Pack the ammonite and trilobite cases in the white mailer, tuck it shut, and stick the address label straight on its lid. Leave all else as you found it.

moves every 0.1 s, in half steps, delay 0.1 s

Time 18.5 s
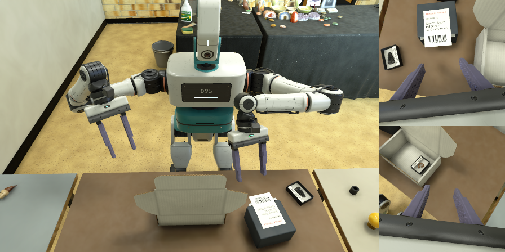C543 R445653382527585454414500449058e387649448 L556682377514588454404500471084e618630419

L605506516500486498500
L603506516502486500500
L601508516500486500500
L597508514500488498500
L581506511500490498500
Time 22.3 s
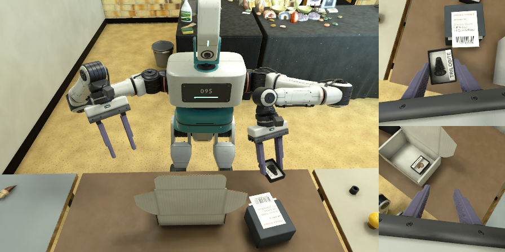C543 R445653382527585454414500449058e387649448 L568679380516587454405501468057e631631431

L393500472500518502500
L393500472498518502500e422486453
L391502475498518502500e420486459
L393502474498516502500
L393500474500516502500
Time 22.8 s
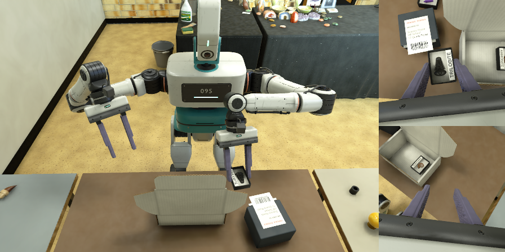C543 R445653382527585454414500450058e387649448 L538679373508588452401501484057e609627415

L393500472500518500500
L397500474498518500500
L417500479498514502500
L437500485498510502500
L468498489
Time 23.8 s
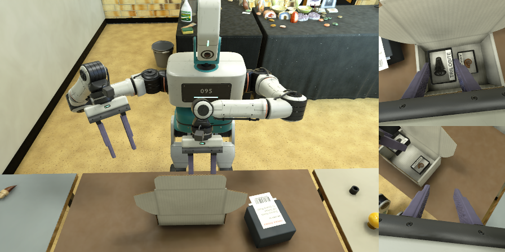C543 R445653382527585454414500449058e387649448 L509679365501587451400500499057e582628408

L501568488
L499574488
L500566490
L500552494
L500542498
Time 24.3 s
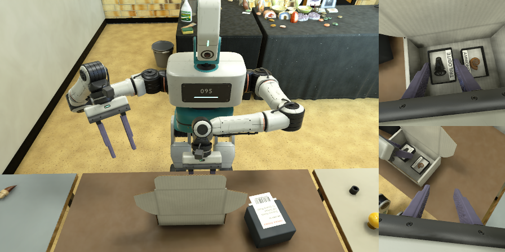C543 R445653382527585454414500449058e387649448 L509698362501587452400500499057e583636406

L500534500500502500514
L500518500
L502504500
hold
L500500500
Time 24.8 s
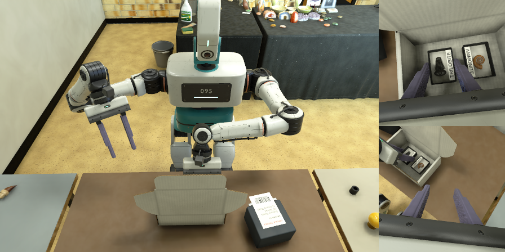C543 R445653382527585454414500449058e387649448 L509704362500587451400500500068e583640405

hold
hold
hold
L500470506
L501438512
L501416518
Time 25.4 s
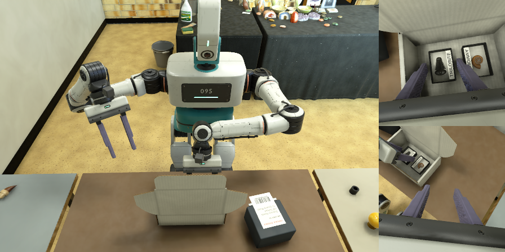C543 R445653382527585454414500449058e387649448 L509701363500587451400500500071e583639406

L501408520500500500460e503446512
L509414520500508500460
R502498500498498500489 L519430517500518500460
R516492491494490500500 L526462511498528502500
R529486481490482500500 L528488505498534502500
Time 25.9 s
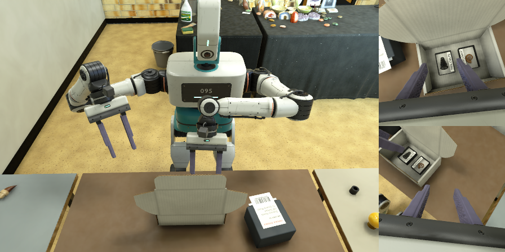C543 R445653382527584454415499448056e387649448 L512678368495587451400500509063e588627409

R543480474486476503500 L532500503498534500460
R549476472484472503500 L532500505498534500468
R551476472482470503500 L530500505498534500500
R551476472482470503500 L530500505498534502500
R551474470482470501500 L532500507498534502500
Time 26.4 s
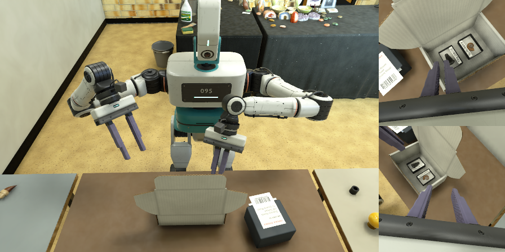C543 R457647374538578451430489429047e391649441 L520677369478586453409500541001e606631413

R551476470482470501500 L532498507498536500500
R551476472482470503500 L530498507498536500500
R551476472484470503500 L532500507498534502500
R551476474484470501500 L534500507498534502500
R551476474482470501500 L530500507498532500500
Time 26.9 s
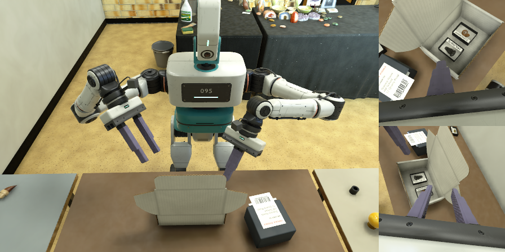C543 R472640366551572452454475415047e398648432 L529677371462584461428499569000e622638420

R549474474482470501500 L524500505500526500500
R549476474482470503500 L518500503500520500500
R551476474482470503500 L510500502500512500500
R551476474482470501500
R549476474482470501500 L500500500
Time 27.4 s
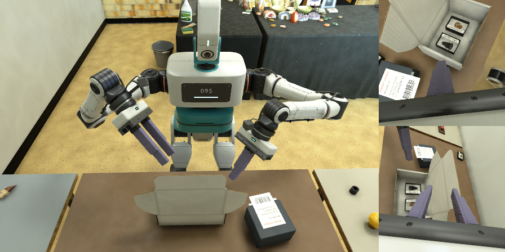C543 R486633359563565457481460410047e408647423 L534677372455584469442500582000e629642425

R545478476484472501500
R537482480486478501500
R527488485490484500500
R516492491494492500500
hold
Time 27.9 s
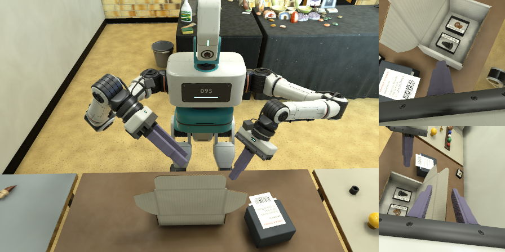C543 R496628354571561464500449414047e417645417 L534677372456584469442500581000e629642425

hold
R498500500500500500500
hold
R500500500
R502504498 L496502500
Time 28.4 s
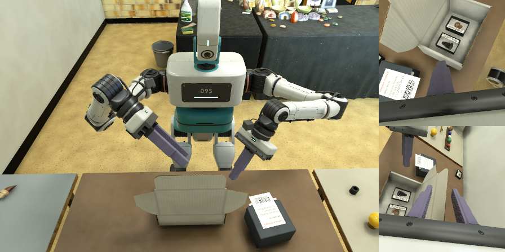C543 R496628354571561464501449414047e418644417 L534677372456584469442500581000e629642425

R501526486 L476518495
R501548472 L455534488
R498562462 L451536486
R500564460 L462530490
R501556466 L480526495
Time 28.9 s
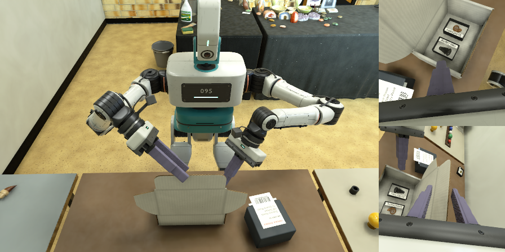C543 R496637348571561464501449414047e418649416 L527682370456584469442500582000e623644421

R501542476496500500500 L494522498e500502500
R502520492482500501500
R498502504470500499500 L502506502
R496496510464500500500
R499498512462500500500
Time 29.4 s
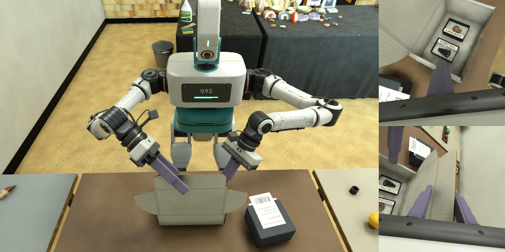C543 R496646344571554455501436424047e415658419 L524686370455584468442500581000e622644420

R501498514462500500500
R501500512462500500500
R501500512462500500500
R501502512464500500500
R501504512464500500500
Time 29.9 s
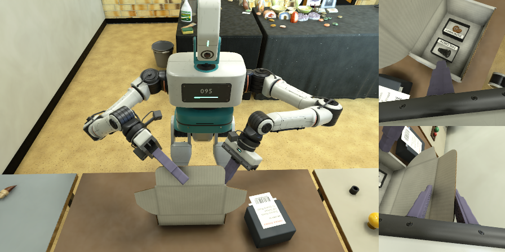C543 R496645348571534439500412452047e405668428 L524686370455583468442500581000e622644420

R501504512462500500500
R501506512462500500500
R501508512462500500494
R499512512462500500500
R499516514464500502487
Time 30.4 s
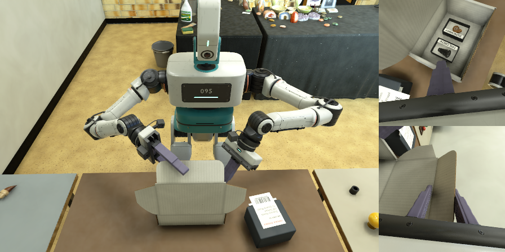C543 R496645353572509431500401487047e399678439 L524686370455583468442500581000e622644420

R499524514464502502500
R501526514464500500488
R500528508464500500500
R500528502466500499491
R500528498474500499500
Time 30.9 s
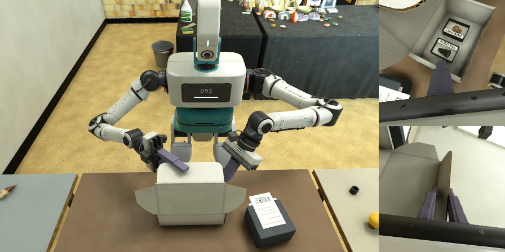C543 R496650357571484432500403523016e397688450 L524686370455583468442500581000e622644420

R500524496482500499497
R500518494488500501500
R500514494
R500508494508502500500
R500502496520502499500
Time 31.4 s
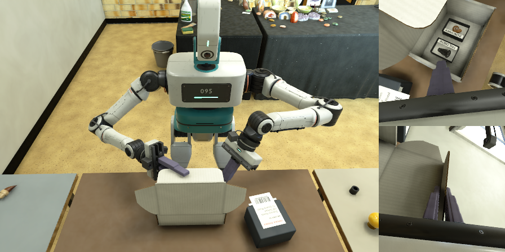C543 R496653357572475435500406535012e397690453 L524686370455584468442500581000e622644420

R500498496530500501500
R500494494536500500500
R500492492538500500500
R500492494538500500500
R500492492538500500500
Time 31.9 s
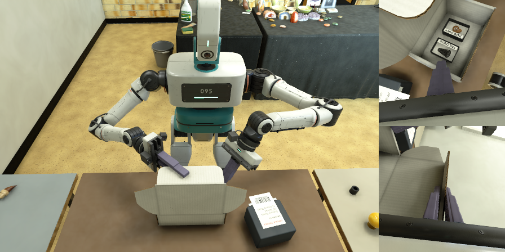C543 R496652356571497430500400505012e398689449 L524686370455584468442500581000e622644420

R500492492538500500500
R498492494538500500500
R494492496538500500500
R488488501538500500500
R480484507538500500500 L502502500502500498540
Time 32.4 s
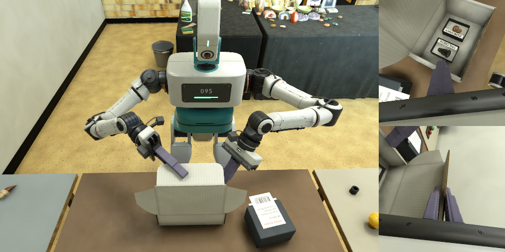C543 R495649355571522433500405469012e399679439 L524686370455584468442500581000e622644420

R465474515538500500500 L508478496502500498540
R451464524538502500500 L516448489500500500540
R443456534534508499500 L529426481498500500536
R439458535530516497534 L541420472500500500500
R439476521530520497500 L545418468
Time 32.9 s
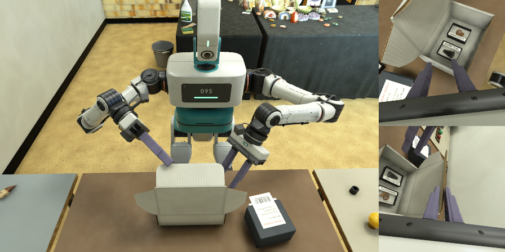C543 R483640362569543442497422438012e397665435 L529674366456584468442500581047e622641420

R444494506530520499500 L545418466
R448504500530520499500 L538426458
R450508498530520497500 L530438449
R450512494532520497500 L514462445
R454514492532520497500 L502484450
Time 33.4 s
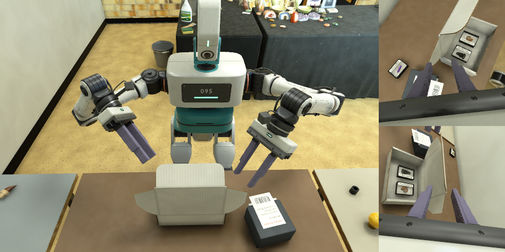C543 R468639363559558444481443420046e395657437 L539654355455584469442499582047e620633420

R465518487530520499500 L499498470
R475522481530520499500
R485524477530520497500
R491528472530522497500
R495530470530522499500
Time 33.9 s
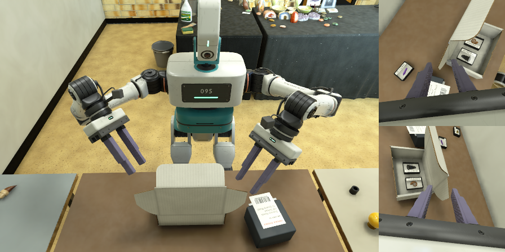C543 R461644359552571452466467412046e397652433 L539653350456584469442500582047e616632418

R495528470530520499500
R495526470528520497500
R495526472528520497500
R495522478524516499500
R497516484516512499500
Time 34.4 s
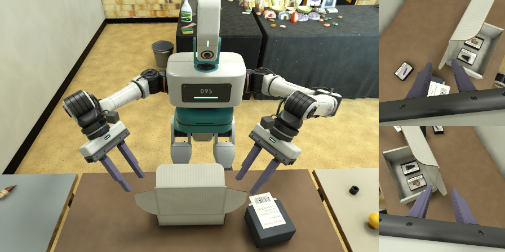C543 R459652351546581465448493415046e406648425 L539654350456584468442500581047e616632418

R500506490508506500500
hold
hold
hold
R512524494498500500500 L488522493498500500500
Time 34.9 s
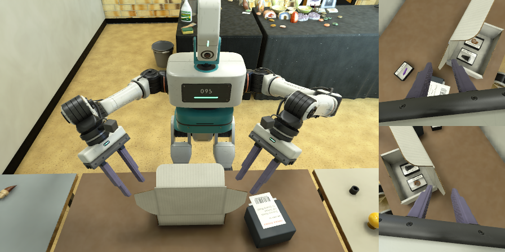C543 R459653349545584470444500417046e409646422 L539654350456584468442500582047e616632418

R525546487496500500500 L475546487496500500500
R529558483494500500500 L471558483496500500500
R529554485 L471554483494500500500
R527546485496500498500 L475544485
R521534487498502498500 L482534489498496500500
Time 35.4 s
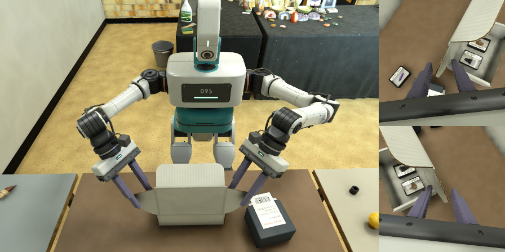C543 R466666345545583467444497417046e408653423 L532666346456583465442503582047e615637416

R510518496500516500500 L490520496500484502500
R500506504500530500500 L498506504500470502500
R496500508500536498500 L504498508500464502500e506478508
R496500510500538498500 L502498508500462500500e498474504
R500500508500538498500 L500500508500462500500
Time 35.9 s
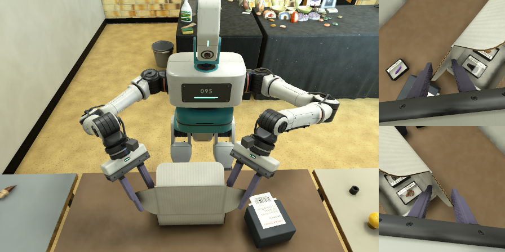C543 R467670345537582457426497432046e407657424 L531669346464582456425502566047e615637416

R500500508500536498497 L498500508500462502497
R502500510500536498508 L498500510500462502500
R504500510500538498490 L497500512500462502490
R507500514500538498500 L493500514500462502500
R509500518500538498485 L489500518500462502500
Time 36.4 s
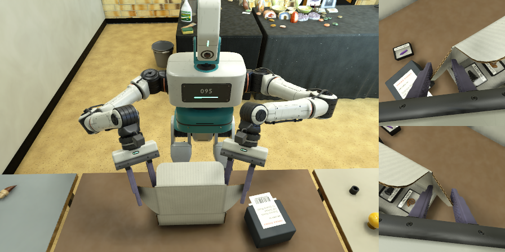C543 R467670348520582446407498463044e406656425 L531670349481582446406502534040e611632415

R513500519502538498500 L485500521500464502492
R517500521502538498490 L483502521500464502479
R521500519500536498486 L479502517502462502500
R523500513500534500490e531474477 L479500513502464500492
R522500509500528500492e531466479 L476500509500472500491
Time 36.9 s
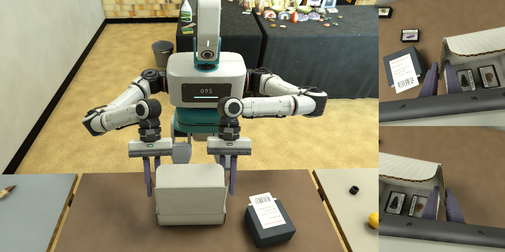C543 R471670353502581442400500497011e411654421 L526670354500582442400500500010e600627412

R516500505500520500500e519474487 L484500505500480500500e474494495
R504500502502502500503e496478502 L496500502500498500504e494496500
R496500500502484500500e475480517 L504500500500516500500
R492498498500472500500 L508500500500528500500
R492500498500466500500 L508500500500534498500
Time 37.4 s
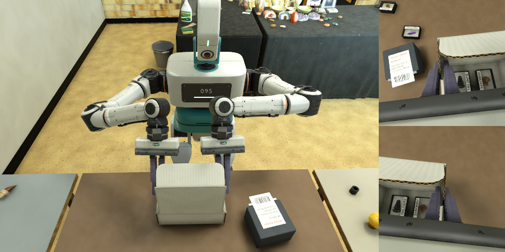C543 R473670354498582442400500504008e413647420 L525670354503582442400500494010e595625411

R492500498500462500500 L508500500500536498500
R490500498500462502500 L510500498500536498500
R490498498500464502500 L510498498500536498500
R490494500500464502500 L510494500502536500500
R488488503500464502500 L512488503502536500500
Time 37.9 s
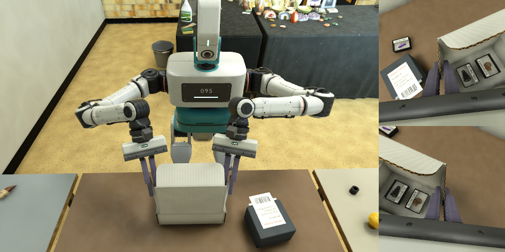C543 R470670353518582445406499467008e404650426 L527669354484582445405502531010e607629414

R484480507500464500500 L516480507500536498500
R479468513500464500500 L521468515500536498500
R473458519500466502500 L525456519500536498500
R473452519500474502500 L527452519500528498500
R475456513500480502492 L525456515500520500490
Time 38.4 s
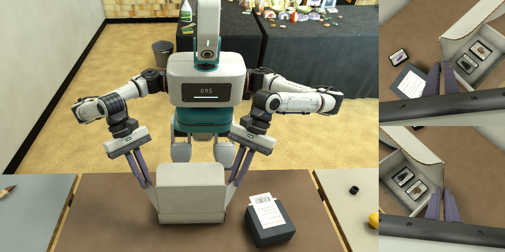C543 R465661356534582454422498438008e399649431 L533661357467582453421503561010e618631419

R488472489502484500500 L514472489502516502500
R500486464502486498500 L502488462502514502500
R508500454502490498500 L494502452502510502500
R508506460502494498500 L490504460500506502500
R505504478 L493502478
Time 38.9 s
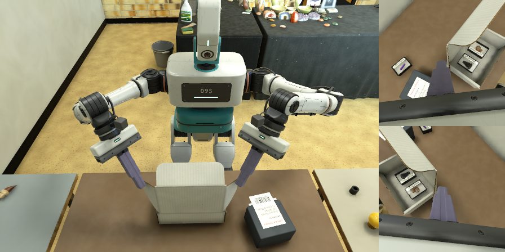C543 R463656350541582461431500428000e402646428 L535656351460582460429500571000e618632419

R502502492 L498502492
hold
R500500500
R500502502 L500502502
R506512512 L493514512
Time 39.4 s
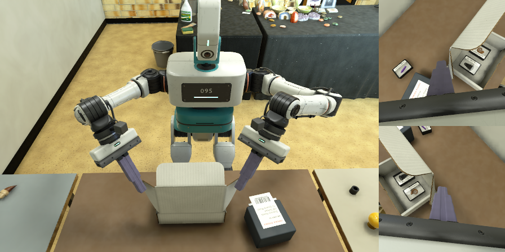C543 R464657348541582461431500427000e404646426 L534656349460582459430500571000e616632418

R515522521 L485524523
R519518521 L481518521
R519506515 L481506515
R518502509 L480502509
R520502505 L480500505
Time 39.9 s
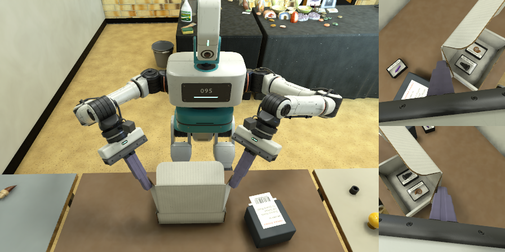C543 R467660353541582460431500428000e402648428 L530660354460582459429501571000e617633418

R518502507 L484502507
R513504513 L487504513
R509508524 L491508524
R505514534500498498500 L495512534
R504524548 L496524548
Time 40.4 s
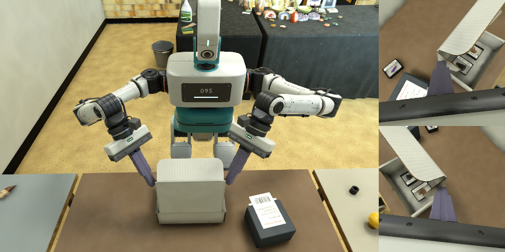C543 R470661357541582460431499428000e402649428 L528661358460582459429501571000e616633418

R502536558 L494534558e527506517
R503548560 L497546560
R502556556 L496554556
R502562548 L496562548
R504562540 L498564538
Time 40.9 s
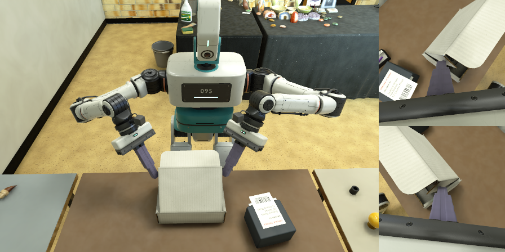C543 R470672371541582460431499428000e393654439 L527672372460582458429501571000e623636422

R503558528 L497558528
R503550518 L499550518
R502536510 L498536510
R502518504 L498518504
R500496500 L498496498
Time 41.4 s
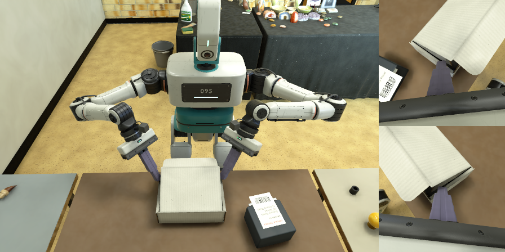C543 R470684377542582460431500427000e388659447 L527684378460582459429501571000e626642423

R500478494 L500476494
R502464490e509484482 L500464490
R501462486e509480482 L501462488
R499472488e507490486 L502472490
R496486492e504494494 L504486494
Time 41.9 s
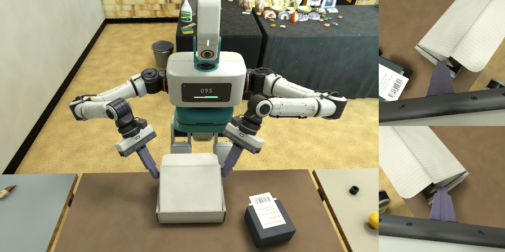C543 R470677375542582461431500427000e389656444 L528677376460582459429501571000e625639423

R494494496e500498500 L506494496
R488496497 L512492497
R469496487500496500500 L528474503
R459492474500492500500 L542450506500502500540
R476496451500482502500 L538430508498510492540
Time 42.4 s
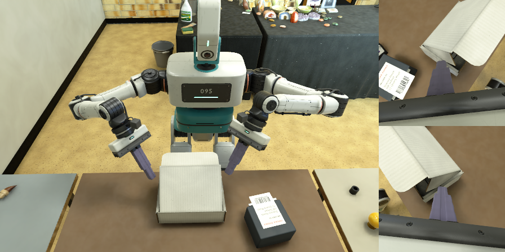C543 R465676372543582462433500426000e389656445 L532672376459582459430501571000e628638425

R501502432500472502500 L526420509493518486540
R513506423502468502500 L508424508489524482540e484456499
R515504421500468504500 L494432506489528478540e472454489
R515506421500468504500 L478442505489530476520e457454480
R517506423500468502500 L460454506489528478500
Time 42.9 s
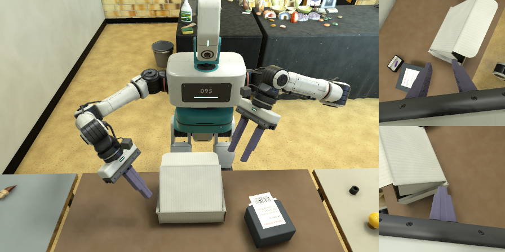C543 R465676353550583476456500410000e400656431 L536652378464584461447516583050e626629426

R527510427498468502500 L440472505489528480500
R541514434498472502500 L422488505489528480500
R562520453498480502500 L406500504489526480500
R581524475498490502500 L396508504487526481500
R590526490498496502500 L394510506487526483500
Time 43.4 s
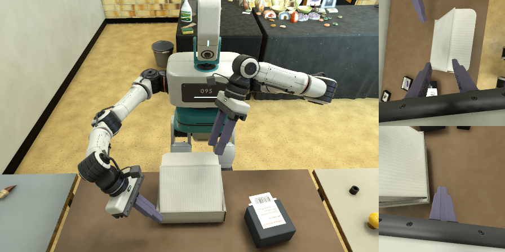C543 R475680338554583489479501402000e423650414 L518647379470587461473531591050e606618418

R588526500 L398510506489524484500
R574522503 L414508504491520486500
R554516502 L434508503494516488500
R530508501 L464504502
R510502500 L488500501498502500500
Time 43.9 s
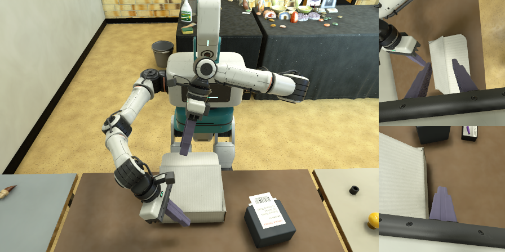C543 R497686337553584490481500402000e433653410 L492650381476588459499542591050e581613414

hold
hold
hold
hold
R499522514
R499542526 L500504502
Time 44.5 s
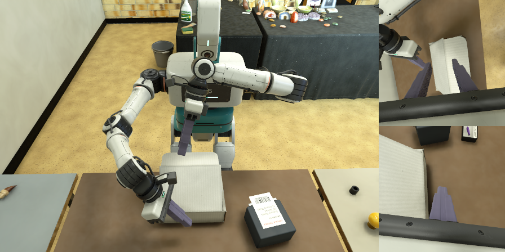C543 R497686337553584489481500402000e433653410 L492650380475588459499542591050e580613414

R499538528 L498528508
R499520526 L501552512
R499510516 L500558508
L500554504500502500500
L500550498
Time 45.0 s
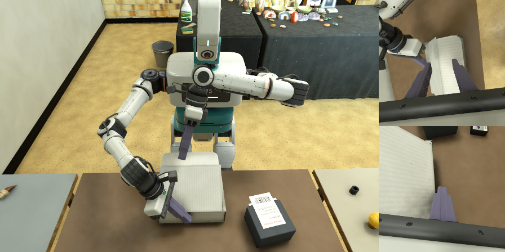C543 R497694343553584489481500402000e426660413 L492659382475588459499542591050e582617412

L502546496e506516494
L500540490e504512496
L501536484
L501532478
L501526476
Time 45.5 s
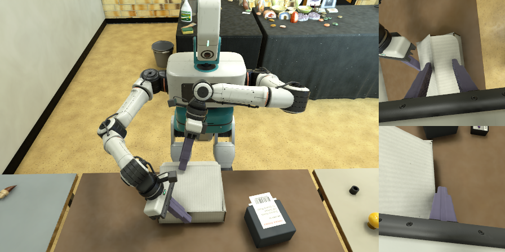C543 R497694343553584489481500402000e426660413 L492670381475588459499542591050e583622410

L501518478
L501512482
L501508486
L501510488
L502516494
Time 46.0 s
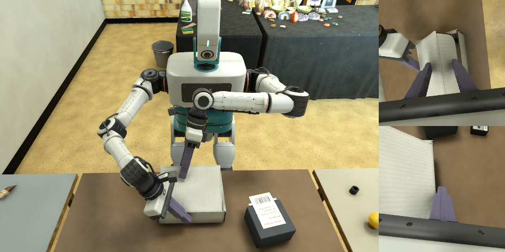C543 R497694343553584489481500402000e426660413 L492675377474588460500542591050e583625409

L500524500
L500528502
L500530500
L502524500
L502516502500498500513
